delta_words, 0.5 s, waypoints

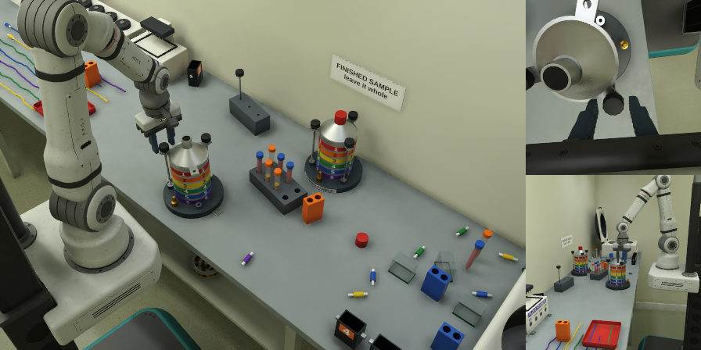R -266 1009 1077, -1 100 2, -77 1 -64, 40. Base. Camera 1203, 0 72 69, 100 0 0

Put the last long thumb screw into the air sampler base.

R right 11 up 39 away 20 ccw 11 B500500500
